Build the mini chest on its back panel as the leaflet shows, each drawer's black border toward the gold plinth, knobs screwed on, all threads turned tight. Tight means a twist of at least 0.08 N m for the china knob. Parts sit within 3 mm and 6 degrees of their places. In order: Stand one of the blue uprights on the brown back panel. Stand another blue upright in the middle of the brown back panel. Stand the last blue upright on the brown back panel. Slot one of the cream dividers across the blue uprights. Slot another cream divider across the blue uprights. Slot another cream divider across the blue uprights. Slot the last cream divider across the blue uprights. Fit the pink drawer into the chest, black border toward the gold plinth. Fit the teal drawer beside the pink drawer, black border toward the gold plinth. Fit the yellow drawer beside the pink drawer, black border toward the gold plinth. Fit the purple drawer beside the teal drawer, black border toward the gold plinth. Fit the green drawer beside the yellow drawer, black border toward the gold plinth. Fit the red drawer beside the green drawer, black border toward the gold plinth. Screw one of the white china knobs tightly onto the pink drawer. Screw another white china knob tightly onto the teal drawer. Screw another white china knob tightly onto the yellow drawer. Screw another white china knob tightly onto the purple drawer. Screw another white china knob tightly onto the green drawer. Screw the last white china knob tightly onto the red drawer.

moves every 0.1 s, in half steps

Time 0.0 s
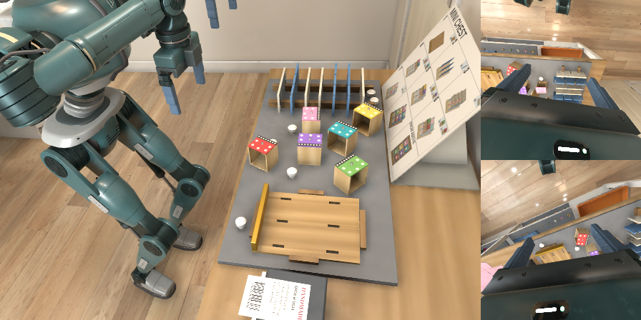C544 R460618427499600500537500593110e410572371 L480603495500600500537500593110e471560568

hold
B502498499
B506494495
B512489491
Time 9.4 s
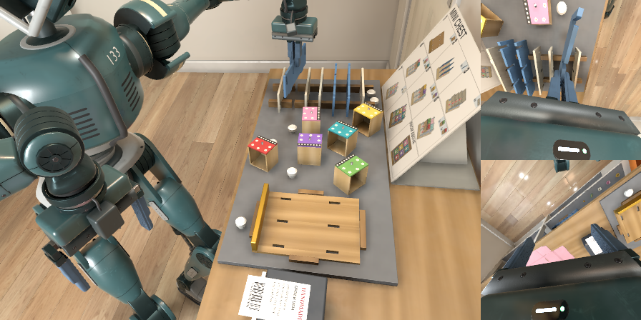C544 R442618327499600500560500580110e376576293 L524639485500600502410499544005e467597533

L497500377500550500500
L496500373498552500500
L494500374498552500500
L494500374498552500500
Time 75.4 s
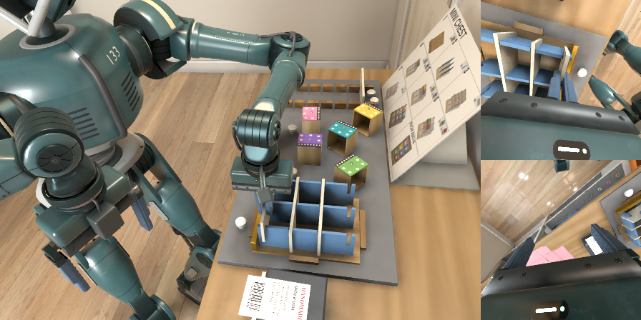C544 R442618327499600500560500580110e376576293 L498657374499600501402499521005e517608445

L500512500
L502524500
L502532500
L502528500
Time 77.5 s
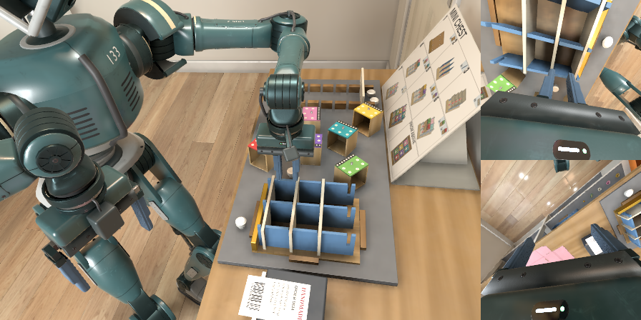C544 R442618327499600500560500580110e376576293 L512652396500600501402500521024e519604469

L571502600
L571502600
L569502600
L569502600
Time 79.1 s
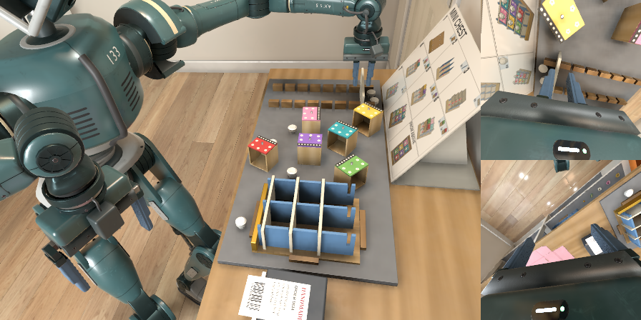C544 R442618327499600500560500580110e376576293 L570654481500600501402499521024e502598509

L514500518
hold
L500500500
hold
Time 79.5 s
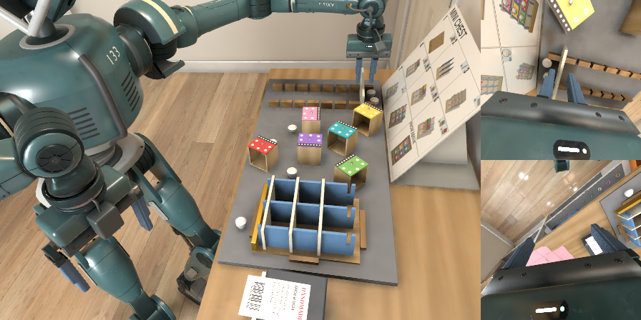C544 R442618327499600500560500580110e376576293 L572654483500600501402500521024e502598508

hold
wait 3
L500508502502500500500
L501518504
L500536502
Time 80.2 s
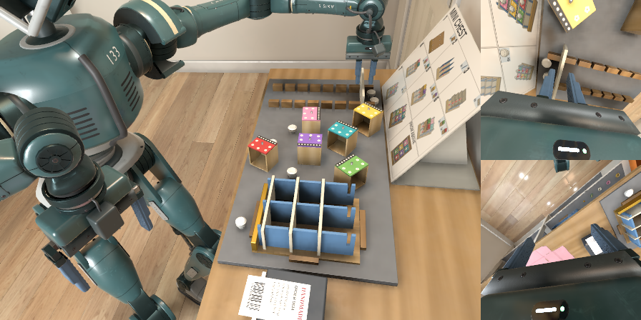C544 R442618327499600500560500580110e376576293 L572655483500600502402500521024e502599508

L500550500e504502498
L500542500
L502524500
hold
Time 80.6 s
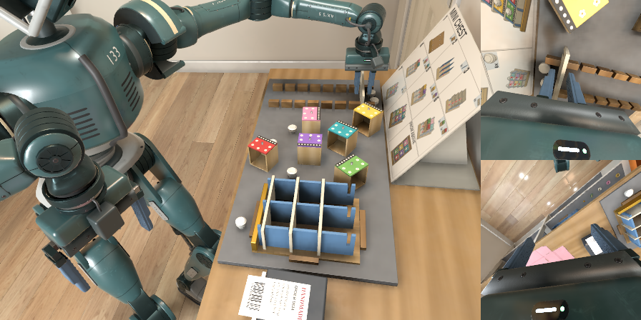C544 R442618327499600500560500580110e376576293 L572664484500600502402500521024e503599508

L500502500
L500500500500500500476
hold
hold
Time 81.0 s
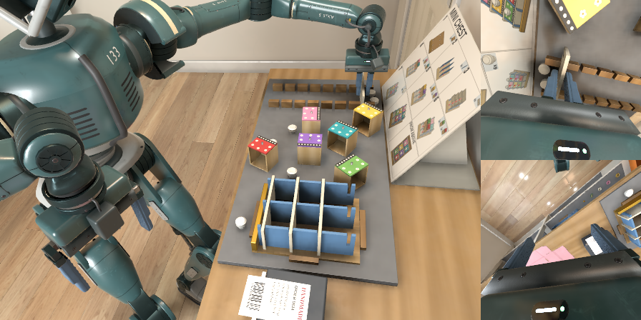C544 R442618327499600500560500580110e376576293 L572665484500600502402500522014e503600508

hold
hold
hold
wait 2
L500488500
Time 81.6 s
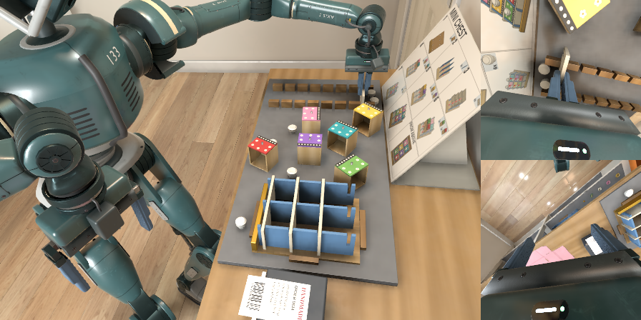C544 R442618327499600500560500580110e376576293 L572665484500600502402499522005e503600508

L500472500
L500442502
L500416500
L500408500
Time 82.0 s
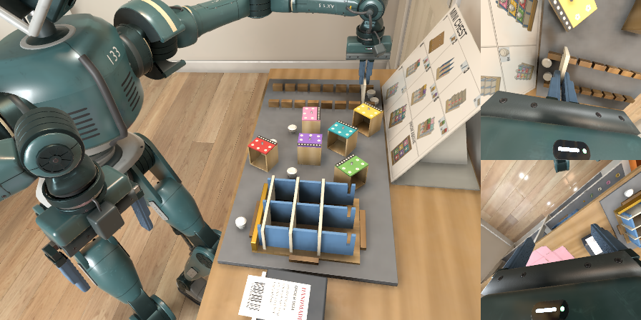C544 R442618327499600500560500580110e376576293 L572653484500600502402500521005e502597509

L498418498
L494448485
L490476465
L482492434
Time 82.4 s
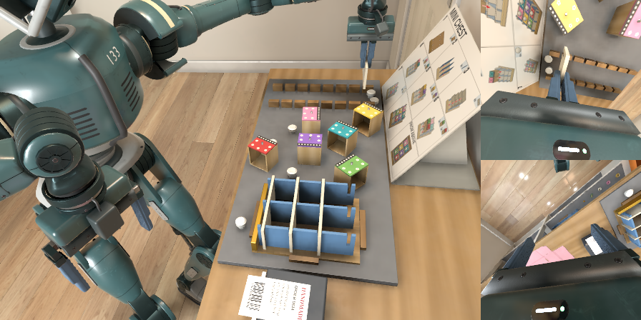C544 R442618327499600500560500580110e376576293 L571641481500600502402500521005e503596508

L474498405
L468500387
L465500379
L464500378
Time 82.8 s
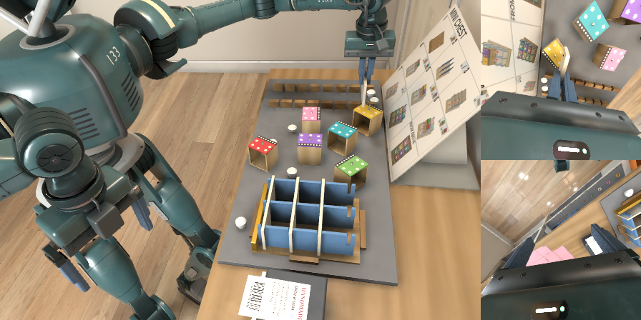C544 R442618327499600500560500580110e376576293 L565640457500600502402500521005e507597502

L464500376e531504446
L464500376e534500435
L464498376e531504430
L462500378e530504422
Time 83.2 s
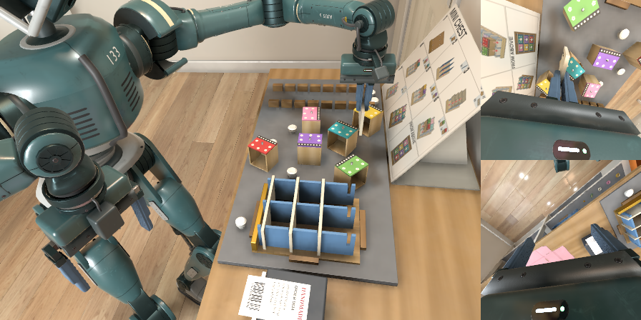C544 R442618327499600500560500580110e376576293 L557640430500600502402500521005e514598488

L462500378
L464500377
L464500377
L464500377
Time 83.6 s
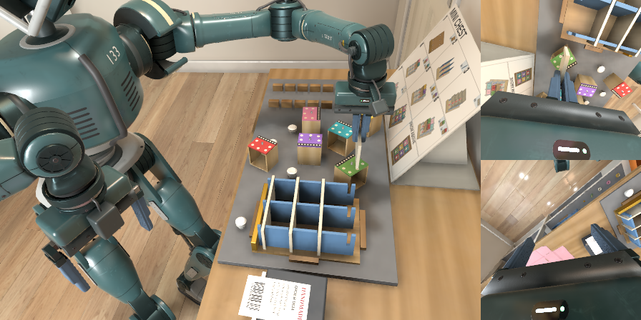C544 R442618327499600500560500580110e376576293 L549641403500600502402500521005e519599468

L464500377
L464502377
L467504383
L471508401
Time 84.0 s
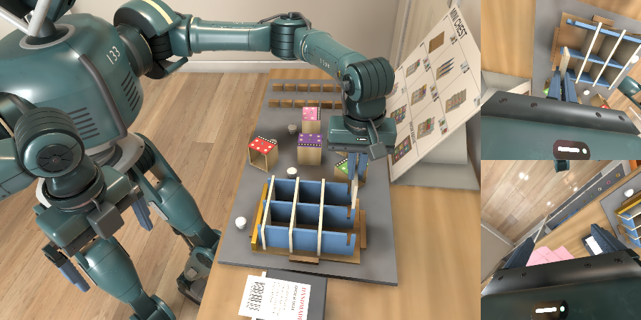C544 R442618327499600500560500580110e376576293 L542641376500600502402500521005e518598444

L478510424
L487510457
L496510482
L499512496
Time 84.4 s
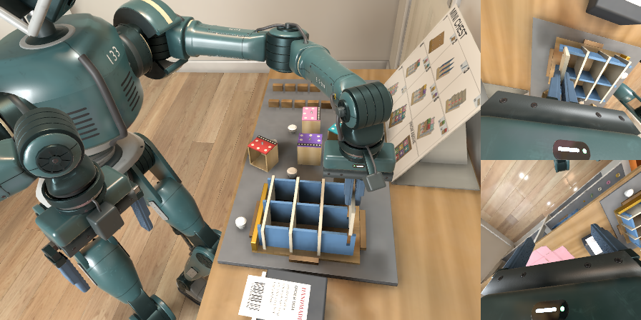C544 R442618327499600500560500580110e376576293 L539644365500600502402500521005e515598434

L500512500
hold
L500502500
hold
L500502500
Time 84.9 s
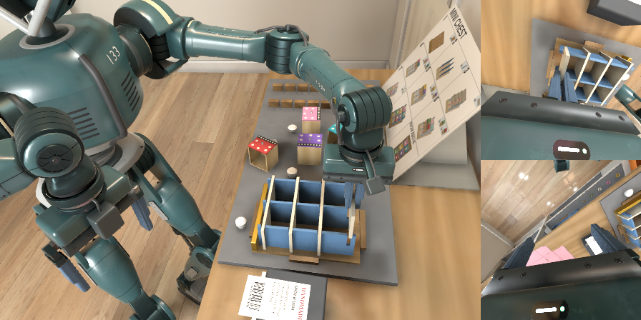C544 R442618327499600500560500580110e376576293 L539645365500600502402500521005e515599434

hold
L500500500
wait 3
L500502502
L498506502
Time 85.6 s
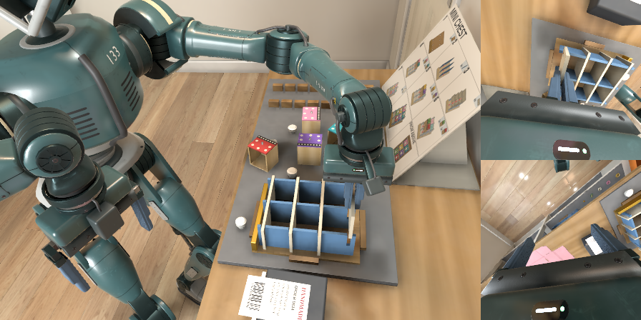C544 R442618327499600500560500580110e376576293 L539646365500600502402500521005e515599434

L500510502
L500514502
L500522502
L500532500
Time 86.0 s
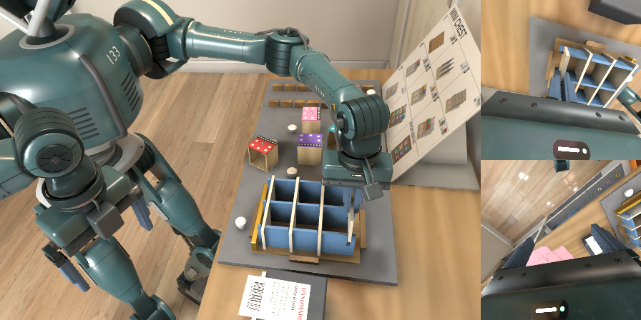C544 R442618327499600500560500580110e376576293 L539650365500600502402500521005e515601435

L500534500
L500532500
L500524500
L500516500
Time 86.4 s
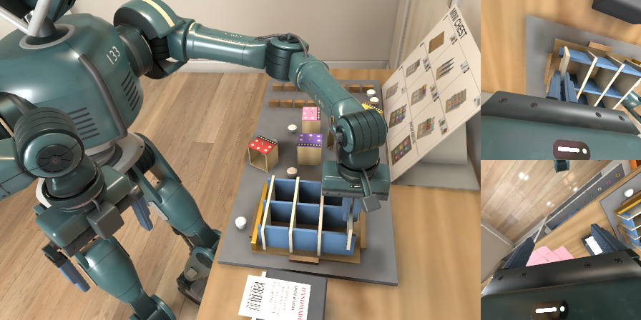C544 R442618327499600500560500580110e376576293 L538656365500600502402500521005e515604435

L500510500
L500506500
hold
hold
hold
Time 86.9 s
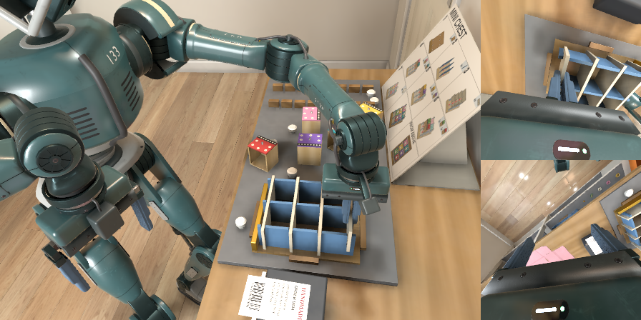C544 R442618327499600500560500580110e376576293 L538657365500600502402500521005e515605435

L500504500
L500512500
L500524500
L500532500
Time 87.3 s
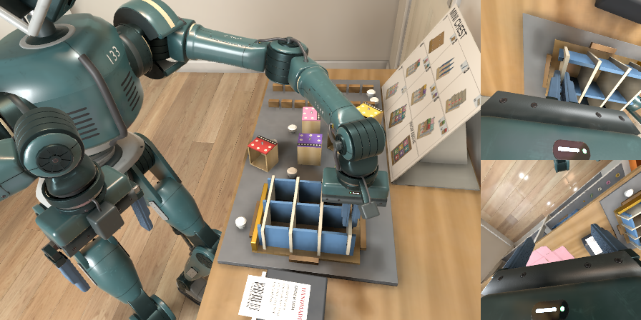C544 R442618327499600500560500580110e376576293 L539661365500600502402500521005e515606435

L500528500
L500518500500500500519
hold
hold
